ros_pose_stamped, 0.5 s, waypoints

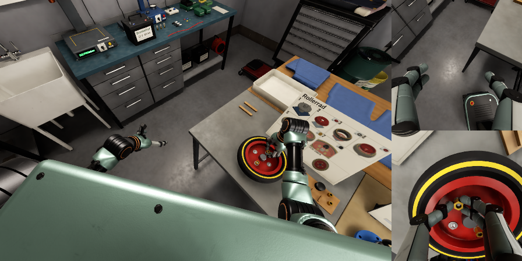R 499 -289 87, 0 0 -100, -92 -38 0, 12, tips 0 -14 145, 12 14 146, -12 15 147. L 402 300 151, 60 -11 -79, -18 -98 0, 107, tips 0 63 145, 12 -61 147, -12 -62 147. Base. Camera 119 16 797, 50 12 -86, 23 -97 0
right_pose: {position: {x: 0.4990, y: -0.2892, z: 0.0868}, orientation: {x: -0.832, y: 0.555, z: 0.000, w: 0.002}}
right_gripper: {position: 0.0119}
right_thumb: {thumb_x: 0.0000, thumb_y: -0.0145, thumb_z: 0.1455}
right_index: {index_x: 0.0115, index_y: 0.0145, index_z: 0.1464}
right_middle: {middle_x: -0.0115, middle_y: 0.0146, middle_z: 0.1471}
left_pose: {position: {x: 0.4025, y: 0.3002, z: 0.1506}, orientation: {x: 0.942, y: -0.083, z: 0.323, w: 0.030}}
left_gripper: {position: 0.1071}
left_thumb: {thumb_x: 0.0000, thumb_y: 0.0628, thumb_z: 0.1455}
left_index: {index_x: 0.0115, index_y: -0.0613, index_z: 0.1469}
left_middle: {middle_x: -0.0115, middle_y: -0.0616, middle_z: 0.1467}
base: {forward: 0.0000, left: 0.0000, turn_left: 0.000}

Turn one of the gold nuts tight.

right_pose: {position: {x: 0.4963, y: -0.2875, z: 0.0971}, orientation: {x: -0.998, y: 0.055, z: 0.001, w: 0.000}}
right_gripper: {position: 0.0152}
right_thumb: {thumb_x: 0.0000, thumb_y: -0.0159, thumb_z: 0.1455}
right_index: {index_x: 0.0115, index_y: 0.0147, index_z: 0.1464}
right_middle: {middle_x: -0.0115, middle_y: 0.0169, middle_z: 0.1472}
left_pose: {position: {x: 0.4023, y: 0.3002, z: 0.1507}, orientation: {x: 0.942, y: -0.083, z: 0.323, w: 0.030}}
left_gripper: {position: 0.1069}
left_thumb: {thumb_x: 0.0000, thumb_y: 0.0629, thumb_z: 0.1454}
left_index: {index_x: 0.0115, index_y: -0.0613, index_z: 0.1467}
left_middle: {middle_x: -0.0115, middle_y: -0.0615, middle_z: 0.1462}
